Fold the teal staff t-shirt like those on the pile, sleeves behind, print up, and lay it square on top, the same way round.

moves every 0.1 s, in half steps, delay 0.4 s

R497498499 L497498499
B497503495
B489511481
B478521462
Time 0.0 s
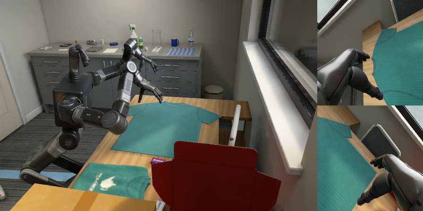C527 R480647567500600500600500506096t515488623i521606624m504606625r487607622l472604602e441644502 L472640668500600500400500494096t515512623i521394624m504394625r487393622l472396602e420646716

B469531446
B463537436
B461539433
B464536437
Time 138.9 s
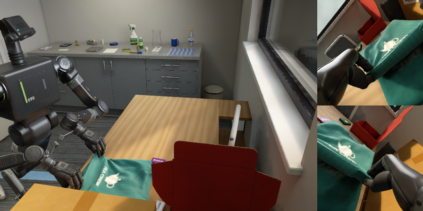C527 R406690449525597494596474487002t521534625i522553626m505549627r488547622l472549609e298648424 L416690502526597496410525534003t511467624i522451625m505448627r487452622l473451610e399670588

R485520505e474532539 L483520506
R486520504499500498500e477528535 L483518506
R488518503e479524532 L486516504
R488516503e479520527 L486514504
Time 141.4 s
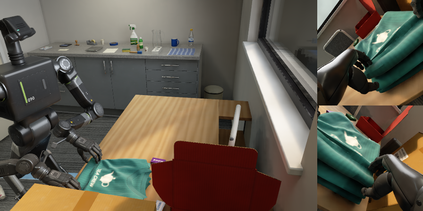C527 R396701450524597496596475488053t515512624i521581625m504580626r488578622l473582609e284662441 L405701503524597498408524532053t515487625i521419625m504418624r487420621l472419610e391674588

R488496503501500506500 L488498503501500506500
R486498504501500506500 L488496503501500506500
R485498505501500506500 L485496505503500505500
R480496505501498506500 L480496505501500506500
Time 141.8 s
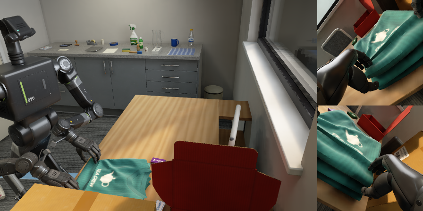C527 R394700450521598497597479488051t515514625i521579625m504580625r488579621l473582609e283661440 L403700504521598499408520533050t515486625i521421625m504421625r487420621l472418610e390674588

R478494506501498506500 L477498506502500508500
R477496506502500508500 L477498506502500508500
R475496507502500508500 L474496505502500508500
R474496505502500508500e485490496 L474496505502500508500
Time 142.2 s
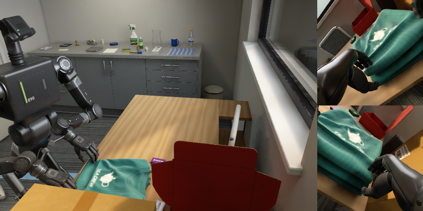C527 R391700451517599497598483488051t515514625i521579625m504580625r488579621l473582609e282660438 L399700504517599499407516533050t515486625i521421625m504421625r487420621l472418610e389675587

R476496505502500508500e485490496 L474496505502498508500
R478494504502500508500e489490496 L476496505501498506500
R482494504502500508500 L480494505501500506500
R484492503501500506500 L485492505501500506500
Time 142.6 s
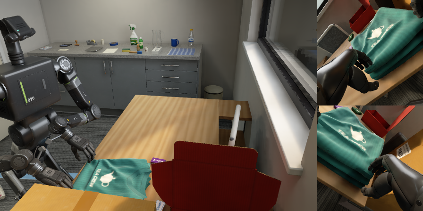C527 R385700452512599498599488489051t515514625i521579625m504580625r488579621l473582609e279657437 L394699505512599500406511533050t515486625i521421625m504421625r487420621l472418610e386676587

R486488504501500506500 L486488504501500506500
R488482503501500506500 L488482503501500506500
R491474504501500506500 L490474502501500506500e504498485
R493468503501500506500 L492468502501500506500
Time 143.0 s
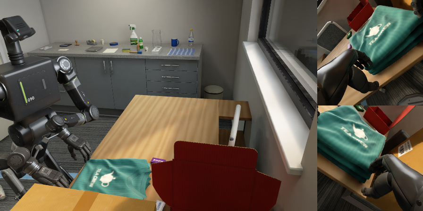C527 R381699452508600499599492488051t515514625i521579625m504580625r488579621l473582609e278655436 L390699506508600501406507532050t515486625i521421625m504421625r487420621l472418610e384677586

R493466503 L492466502
R494464501500500504500 L492464502502500504500e463510482
R495462503502500504500 L495462503503500505500e428520482
R495462503502500504500 L495464503e411522484
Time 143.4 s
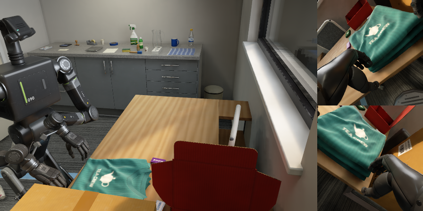C527 R379694453504600500599496488051t515514625i521579625m504580625r488579621l473582609e278653434 L387694506504600501405503532050t515486625i521421625m504421625r487420621l472418610e384677584

R496476502502500504500 L499476503e440514488
L501490502500500500500
R503498501
hold
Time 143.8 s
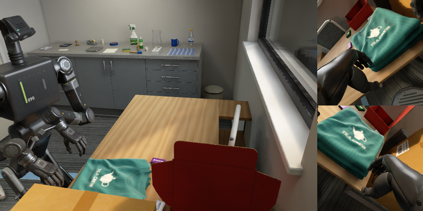C527 R377688453501600500599499488051t515514625i521579625m504580625r488579621l473582609e279650431 L386688506501600502405500532050t515486625i521421625m504421625r487420621l472418610e374679580

hold
hold
hold
R504500498 L502500499
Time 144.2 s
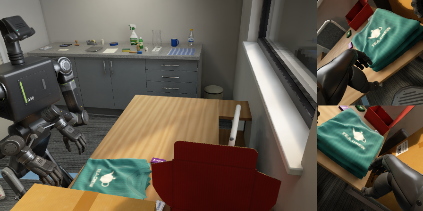C527 R377686453500600501599500488051t515514625i521579625m504580625r488579621l473582609e279650430 L386686507501600503405500532050t515486625i521421625m504421625r487420621l472418610e370680580

hold
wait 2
R516494501 L517494499498500501500
R531490501500498500500 L532490498
R548488500 L549488497498498501500
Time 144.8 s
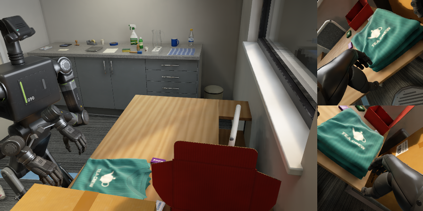C527 R377687453500600501599500488051t515514625i521579625m504580625r488579621l473582609e279650430 L386687506501600503405500532050t515486625i521421625m504421625r487420621l472418610e371680580

R557486500498498501500 L558488497
R567486498498498501500 L568486495498498501500
R573484497e579508490 L576484494
R582486495500498500500e584496486 L583486493498498501500
R586486496e586486482 L588486490498498501500
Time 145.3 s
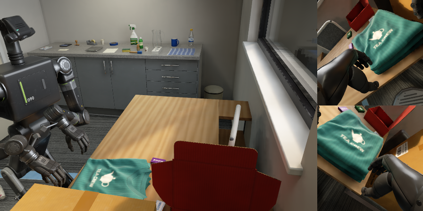C527 R383685453500600501599500489051t515514625i521579625m504580625r488579621l473582609e287653430 L391685506500600502405500532050t515486625i521421625m504421625r487420621l472418610e374679579

R591488496500498500500e587486488 L592490490
R592490495e588482490 L597492491497498499500
R596494493e586482496 L599494490
R596496493e584476496 L598496488
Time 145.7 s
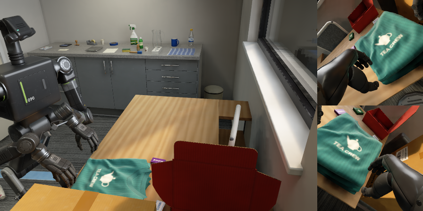C527 R397683452500600500600500490051t515514625i521579625m504580625r488579621l473582609e303654428 L406683504500600501405499531050t515486625i521421625m504421625r487420621l472418610e381677577

R595500491e582474502 L596500489
R592500490e579470503 L594502490e557468500
R589504492e575472510 L592504489e572460509
R586506491e573468510 L592506489e582450515
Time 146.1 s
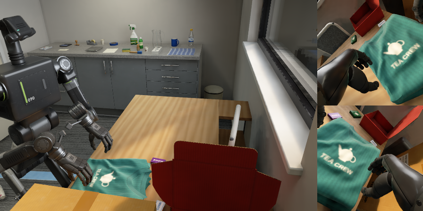C527 R414682451499600500600501491051t515514625i521579625m504580625r488579621l473582609e320650427 L424681502500600500405500530050t515486625i521421625m504421625r487420621l472418610e389673575

R581508494e567474517 L583510488e573450515
R575508492e563474517 L577510491e556456507
R567510493e559474517 L568510491e536468497
R558510493 L562510491
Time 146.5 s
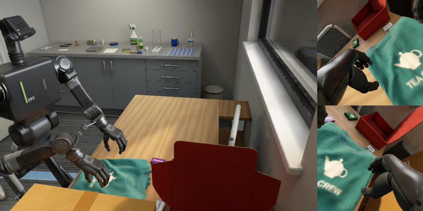C527 R432682448499600500600501491051t515514625i521579625m504580625r488579621l473582609e336644429 L442682499500600500405500530050t515486625i521421625m504421625r487420621l472418610e402666576

R548508495 L551508492
R538508496 L540506495
R523504498 L522504496
hold
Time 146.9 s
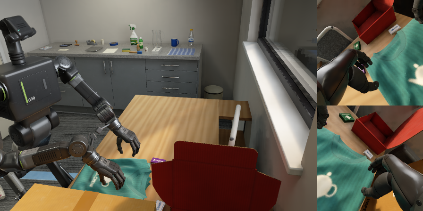C527 R447685447499600500600501491051t515514625i521579625m504580625r488579621l473582609e347639432 L457685497499600500405499530050t515486625i521421625m504421625r487420621l472418610e410659576

hold
hold
hold
R498498501 L499498503
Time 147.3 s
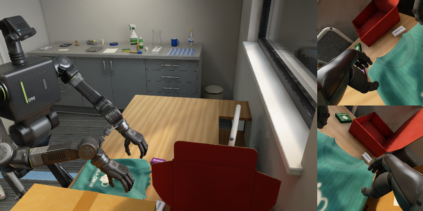C527 R453687446499600500600501491051t515514625i521579625m504580625r488579621l473582609e352638435 L464687496499600500405499530050t515486625i521421625m504421625r487420621l472418610e411658575

hold
R496496502 L497496503
R496496502
hold
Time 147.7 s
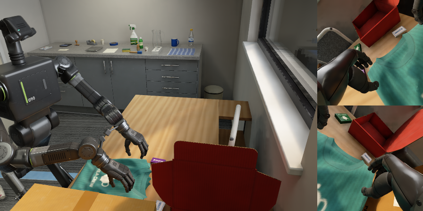C527 R453686446500600500600500491051t515514625i521579625m504580625r488579621l473582609e352638435 L464686496500600500405500530050t515486625i521421625m504421625r487420621l472418610e411658575

hold
R500506500 L499506503
R500512500 L500514504
R501522502 L501526506
R503526501e504500505 L501530506
R503530501e506498504 L501534506
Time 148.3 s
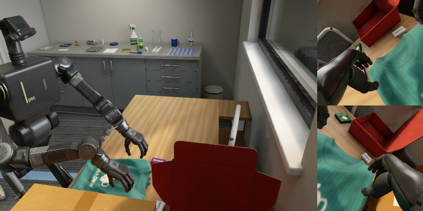C527 R453686446500600500600500491051t515514625i521579625m504580625r488579621l473582609e351638435 L464686496500600500405500530050t515486625i521421625m504421625r487420621l472418610e411658575

R504528498e506496504 L501532506
R502524499 L500528504
R502518499 L500522504
R500512500 L499512503
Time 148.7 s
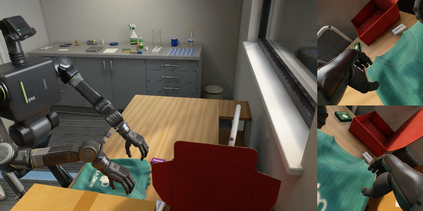C527 R454691446499600500600501491051t515514625i521579625m504580625r488579621l473582609e352639436 L464691496500600500405500530050t515486625i521421625m504421625r487420621l472418610e410659576

hold
L498498501
hold
hold
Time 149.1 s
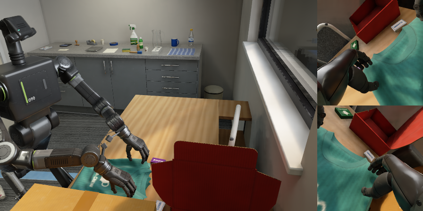C527 R454696445500600500600500491051t515514625i521579625m504580625r488579621l473582609e353639437 L464697497500600500405500530050t515486625i521421625m504421625r487420621l472418610e409661577

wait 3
L498496501
hold
hold
R498500501 L498500501
R498504501 L498504501
R499508503 L498510501
R499510503 L498510501
R499510503 L498510501
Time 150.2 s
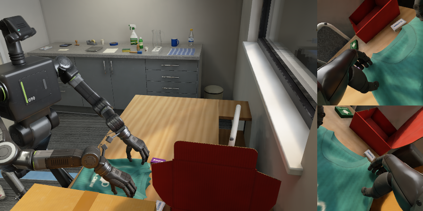C527 R454696445500600500600500491051t515514625i521579625m504580625r488579621l473582609e353639437 L464697497500600500405500530050t515486625i521421625m504421625r487420621l472418610e409661577

R498510501 L498510501
R499508503 L498510501502500499500
R498508501499502498500 L499510503
R496510502 L499510503
